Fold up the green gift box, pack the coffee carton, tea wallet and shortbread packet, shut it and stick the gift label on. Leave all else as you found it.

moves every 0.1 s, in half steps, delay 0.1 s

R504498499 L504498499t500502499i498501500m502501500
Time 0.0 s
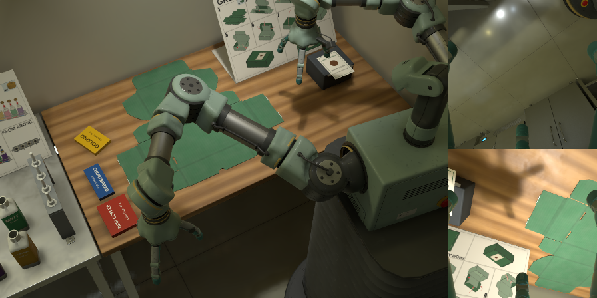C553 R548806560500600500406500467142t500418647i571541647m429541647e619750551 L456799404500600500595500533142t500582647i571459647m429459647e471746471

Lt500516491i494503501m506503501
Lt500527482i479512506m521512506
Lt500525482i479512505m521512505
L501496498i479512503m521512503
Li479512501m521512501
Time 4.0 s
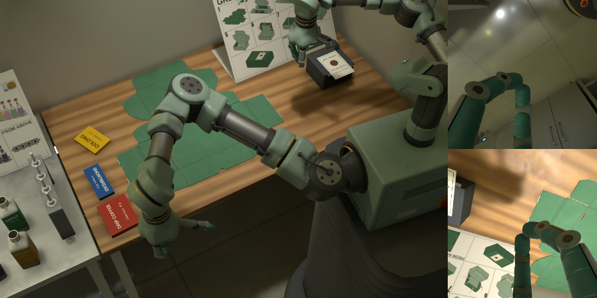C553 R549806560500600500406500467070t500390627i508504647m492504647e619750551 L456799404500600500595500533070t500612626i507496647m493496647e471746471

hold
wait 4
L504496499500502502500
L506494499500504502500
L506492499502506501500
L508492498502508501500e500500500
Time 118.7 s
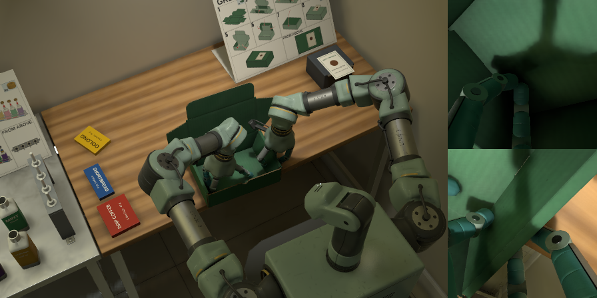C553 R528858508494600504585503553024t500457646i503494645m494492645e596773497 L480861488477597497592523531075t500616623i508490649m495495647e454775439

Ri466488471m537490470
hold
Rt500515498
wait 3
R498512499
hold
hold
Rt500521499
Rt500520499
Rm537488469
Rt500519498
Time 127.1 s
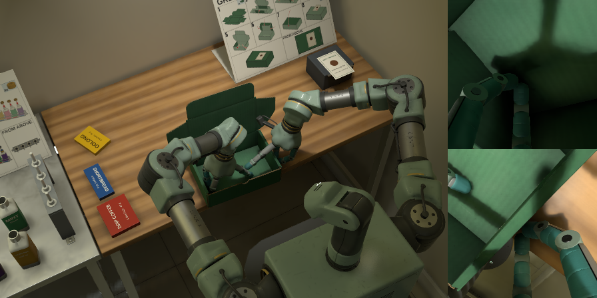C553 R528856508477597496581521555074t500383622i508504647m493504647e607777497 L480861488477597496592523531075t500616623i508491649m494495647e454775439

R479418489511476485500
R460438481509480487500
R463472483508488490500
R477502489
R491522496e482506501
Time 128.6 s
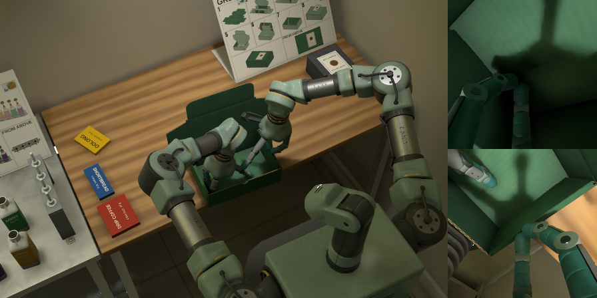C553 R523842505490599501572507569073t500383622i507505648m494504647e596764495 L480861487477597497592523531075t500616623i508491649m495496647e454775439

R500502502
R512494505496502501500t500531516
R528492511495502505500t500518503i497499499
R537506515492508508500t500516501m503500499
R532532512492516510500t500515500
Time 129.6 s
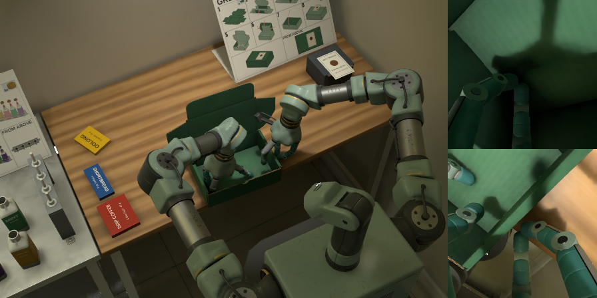C553 R529854508481598496581518555029t500447647i507502648m494502648e606775497 L480861488477597496592523531075t500616623i508491649m494495647e454775439

R493516496504506493500t500504500
R492514494506504490500t500504500
R495514495506504490500t500504500
R495512495506502492500t500505500
R495508497504502493500t500505500
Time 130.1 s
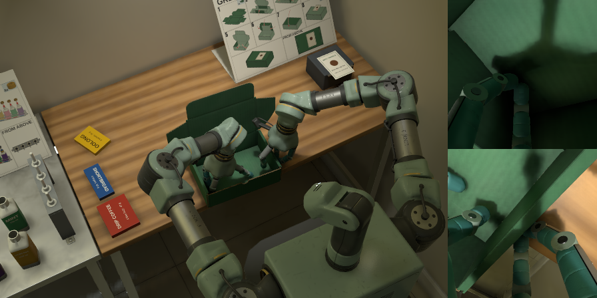C553 R528858507487599500584511553024t500454647i507502648m494502648e601775497 L480861488477597496592523531075t500616623i508491649m494495647e454775439

R496504499504500493500t500505500
R496502499504500491500t500505500
R496502499504500491500t500506500
R496502499504500491500t500506500
Rt500506500
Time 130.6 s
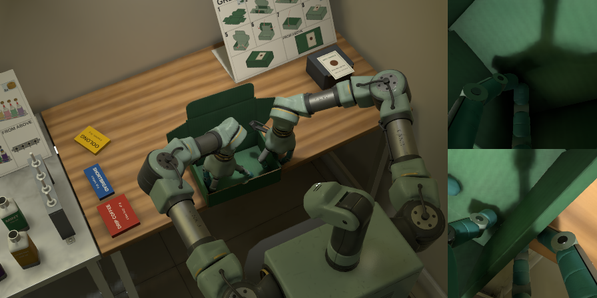C553 R528859507493600503585504553019t500462647i507502648m494502648e596774497 L480861488477597496592523531075t500616623i508491649m494495647e454775439

Rt500506500
R498498500501500498500t500506500
Rt500506500
Rt500507500
Rt500507500
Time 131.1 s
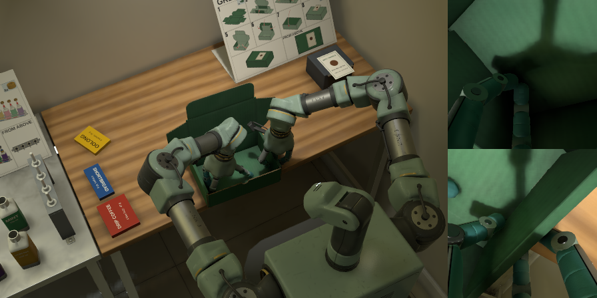C553 R527859508495600504585502553013t500471647i507502648m494502648e595773497 L480861488477597496592523531075t500616623i508491649m494495647e454775439

Rt500507499i496499498m504500498
Rt500519497
R502500500t500528488
Rt500528486
Rt500523486
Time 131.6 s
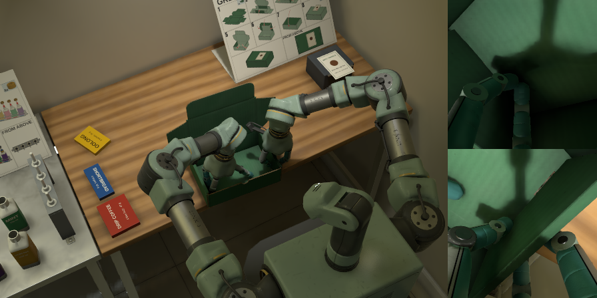C553 R526859507494600504585503553006t500482647i506504648m494503648e594773497 L480861488477597497592523531074t500617623i508491649m495497647e454775439

Lt500501500i498509497m497499500
Ri496496498 Li497513494m495498499
Ri496495498 Lt500498502i496515493m494495500
Rt500518489i496494497 Lt500495505i496515493m493492502
Ri496493497 Li497510497m494490505
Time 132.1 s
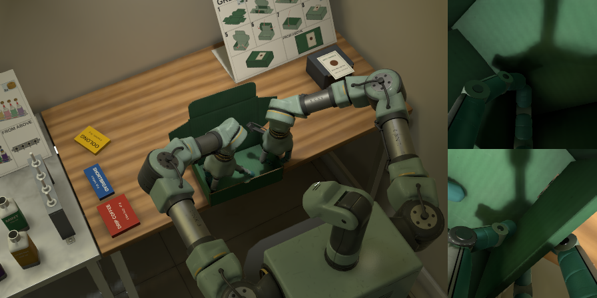C553 R527860507495600504585502553006t500485645i506506649m494505648e594773497 L480862488476597497592523531073t500620619i506502643m493497644e454775439

Rt500517490 Li500497502m497493504
hold
Lt500500501i503489504m503505501
Lm505509500
Lt500498502i503490504m506511499
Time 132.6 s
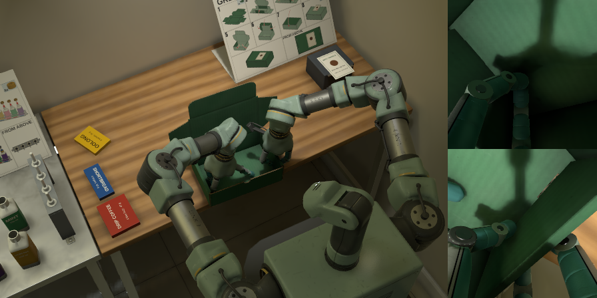C553 R527860507495600504585502553006t500484645i506506648m494505648e594773497 L480862488477597497592522531072t500618621i506501644m494495645e454775439

Rt500489500i503497498m500499499 Lt500495505i501493502m505510499
Rt500477503i507497498 Lt500493507i499497501m501507501
Rt500471505i509497499 Lt500492507m498505501
Rt500471502i505497497m500500499
Rt500470499i500497498
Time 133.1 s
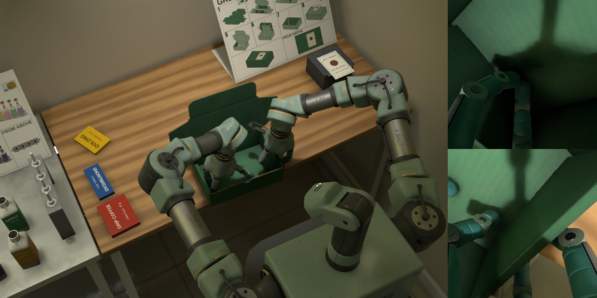C553 R528859508495600504585502553028t500454649i512504646m494504647e595773497 L480861488477597497592523531071t500615625i509494648m496497648e454775439

Rt500470496i494497499 Lt500503498i497502499m493496500
Rt500470493i489498500 Lt500503498m491496501
Rt500474491i488500499 Lt500501500m491496500
Rt500481493i489500499 Lt500496504i498501499m491494501
Rt500486494i496500499 Lt500497502i498501499m492493502
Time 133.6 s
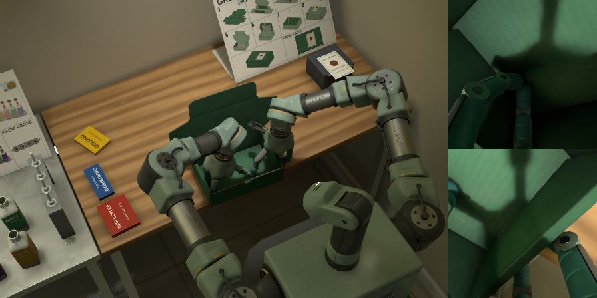C553 R528859508495600504585502553051t500415642i504504647m491504647e595773497 L479861488477597497592523530076t500618622i507496646m490495646e454775439

Rt500487494i501500499 Lt500498502m497495503
Rt500487494i503500499
Lt500501499i501500501m508506500
Rt500488494i501500500 Li502499502m508507500
R493500498500500500500t500487493 Lt500499501i503498502m508507499
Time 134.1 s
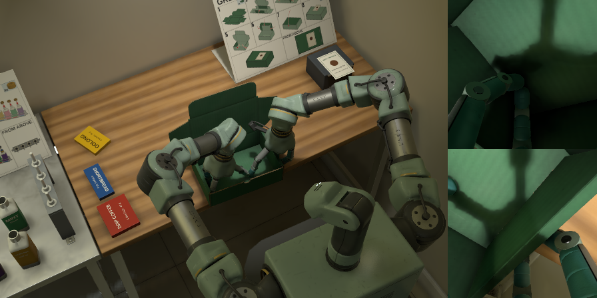C553 R528859508494600504585503553057t500408640i507504647m492504647e596773497 L479861487477597496592523532074t500617622i507496647m491495647e454775439

R502488501494496510500t500487493 Lt500498502i503498502m508507499
R515468509488490524500t500487492 Lm508507498
R517438510489482521500t500487492 Lt500498502i501499500
R512414507496474509500t500491493
R486408493505472495500t500492493 Lt500501500i497501498m496500498
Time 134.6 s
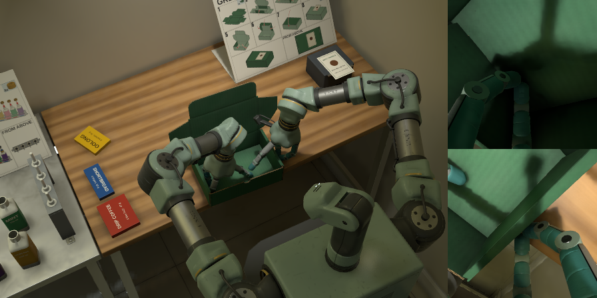C553 R530851509484599498578514560069t500390630i507504647m492504647e605771496 L480861487476597496592524531073t500617623i510495648m496496647e454775439

R463422483509476487500t500492493 Lm490498500
R460458481 Lt500499502m490498500
R474492488504492493500 Lt500499501i496502499m490497501
R492518494501498498500 Lt500498502i496503500m492497503
R500528498 Lt500498502i496504500m496498504
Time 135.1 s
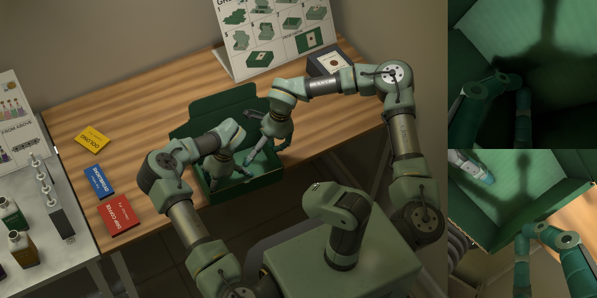C553 R524843507490600500572507569074t500383622i507504647m493504647e597764495 L479861488476597497592523530077t500618621i507495646m488495645e454775439

R501522498
R501522498m501502501
Rm501504502 Li501502498m508503499
Ri499503501m501506503 Li504501498m509504499
Ri498503501m500507503 Lt500499501i505500498m509504499
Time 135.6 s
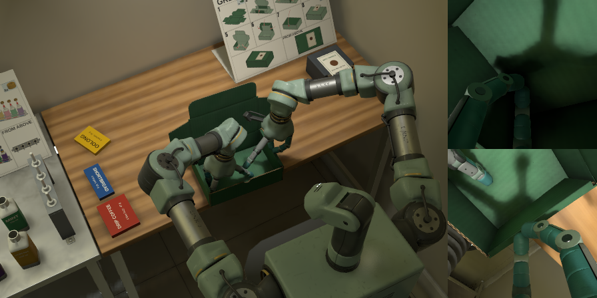C553 R525843507489599501572507569073t500383622i508503646m494503646e597765495 L480861487476597497592524532073t500617622i507497646m492495647e454775439

Ri497504501m499509503 Lt500498502i501499500m509505499
Ri496504500m498509503 Li499499501m507505498
Lt500498503m504506498
hold
R504518499498502499500
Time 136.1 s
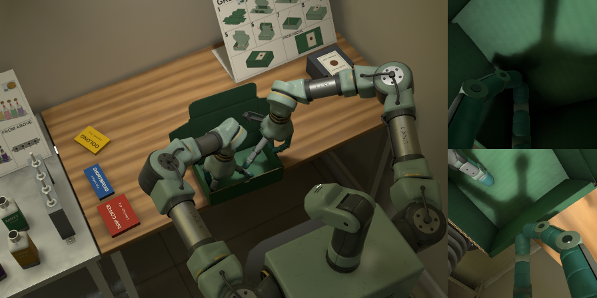C553 R524843506489599501572507569074t500383622i507505647m494504647e597765495 L479861487476597496592524532073t500618621i510497647m496497647e455775439

R511500487499510496500 L500514500
R524480471499524494500 L500508500
R544478439498546490500i500497499m498498500 L500502500
R562482412497566488500i500496499m499494498 L501496498
R574492394498576486500m501495498 L503490497t500499501i497499500m496498499
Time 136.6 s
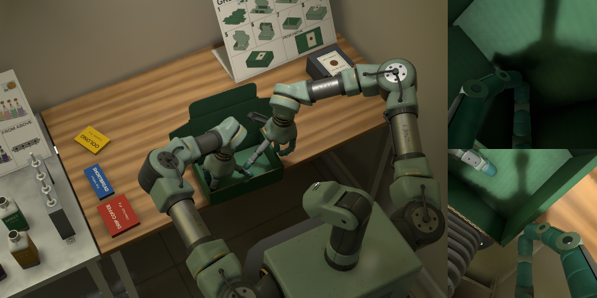C553 R530841498495600502586504551075t500383622i507505647m492505647e601761494 L479861488476597495592524531072t500618621i510497647m497499647e455774439

R556498420499558488500e519484495 Lt500499501m495496499
R530498455 Lm496496500
Lm499499500
hold
hold
